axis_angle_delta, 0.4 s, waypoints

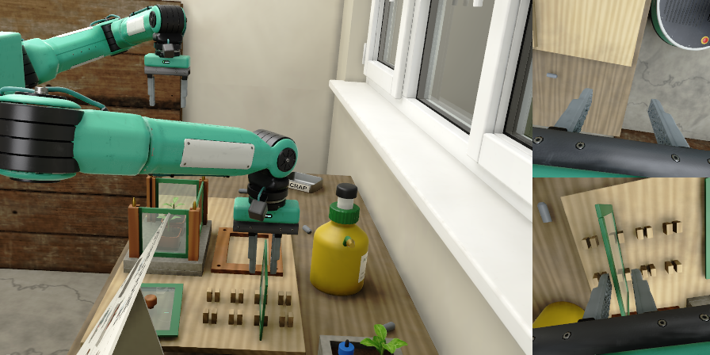R 705 -236 109, 0 0 -100, -100 1 0, 26. L 451 316 282, 0 0 -100, -100 1 0, 70. Base. Camera 668 -1088 567, 4 95 -32, 100 -2 6

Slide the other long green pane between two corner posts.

right position: 0.0 0.0 0.0; rotation: -0.45 -0.72 0.52 0.4; gripper: 0.0
left position: 0.0 0.0 0.0; rotation: -0.80 -0.13 0.58 0.5
base: 0.0 0.0 0.0
